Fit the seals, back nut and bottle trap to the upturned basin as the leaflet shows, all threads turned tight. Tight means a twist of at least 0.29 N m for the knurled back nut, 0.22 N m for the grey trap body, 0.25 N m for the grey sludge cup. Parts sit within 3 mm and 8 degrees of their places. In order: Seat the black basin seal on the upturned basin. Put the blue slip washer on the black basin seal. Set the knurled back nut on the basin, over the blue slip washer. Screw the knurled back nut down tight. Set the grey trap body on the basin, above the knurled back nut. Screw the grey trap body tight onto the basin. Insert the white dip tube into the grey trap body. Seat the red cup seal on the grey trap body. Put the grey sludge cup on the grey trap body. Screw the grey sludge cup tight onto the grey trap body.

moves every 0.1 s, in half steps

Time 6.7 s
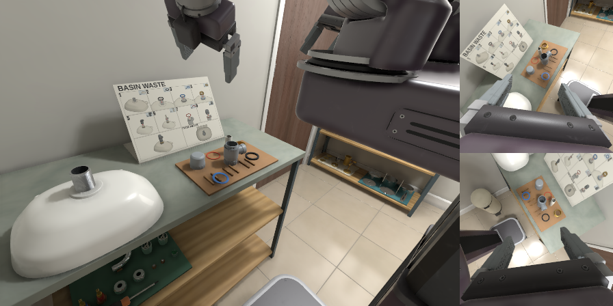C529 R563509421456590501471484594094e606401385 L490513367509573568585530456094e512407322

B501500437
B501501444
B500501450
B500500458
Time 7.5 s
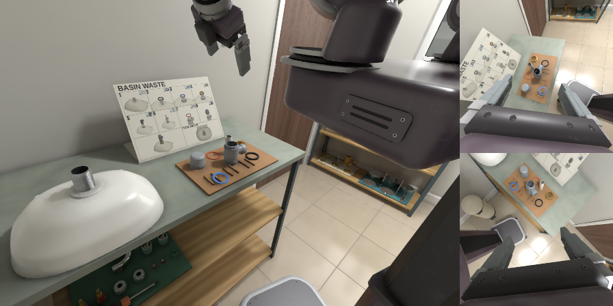C529 R582509423457590511493484598094e617401378 L499513387524573564573531438094e511407340

hold
L502504502 B500500500
L513524517496492498500
L524546537492484496500
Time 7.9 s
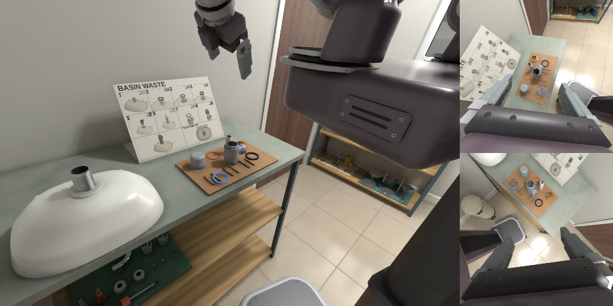C529 R582509423458590511493484598094e617401378 L501517390522574564575529441094e510408342

L535564552490480495500
L544572560488476495460
L546574559488474495460
L546572559488474493460
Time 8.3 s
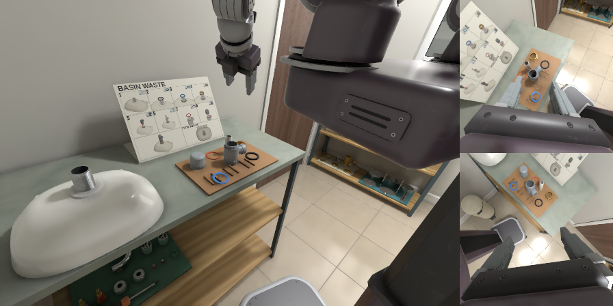C529 R582509424458590511493484598094e617401378 L510533403515579560586520453046e510418355

L548574561490476493466
L548574561490476493500
L546574559489474491500
L546576559489474491500
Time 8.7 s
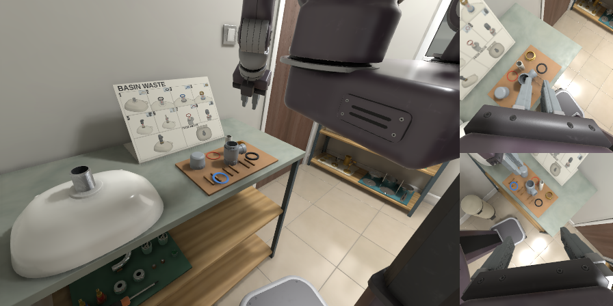C529 R582509423458590511493484598094e618401378 L519549416509583554594510468022e516431372

L545578557491474490500
L543580556491476488500
Re500500502 L541582554493478490500e539580546
Re500500504 L539584552494482492500e540592506
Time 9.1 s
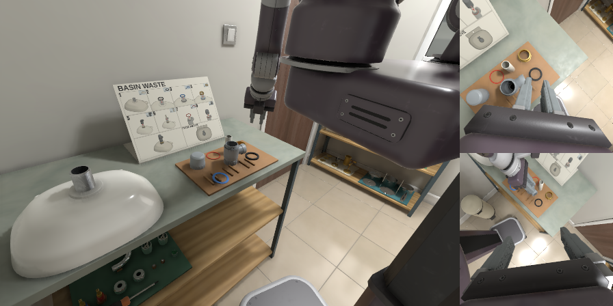C529 R582509424458590511493484598094e617401378 L528568429506586550599502484022e525447386

L537588546498488494500
L534588542500496498500
Re500500504 L530588536e524614473
L526586533
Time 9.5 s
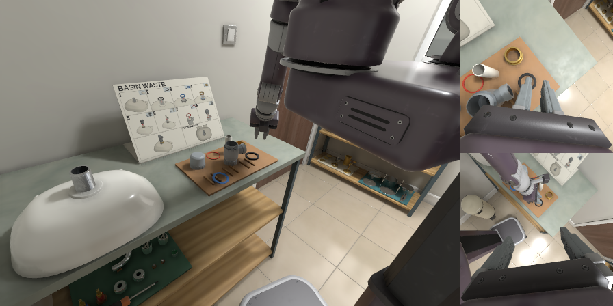C529 R582509424458590511493484598094e617401378 L535587438506587549599500487022e531470384

L519574523
L513556517
Re500500504 L506528508e505544484
L502508500e501520482
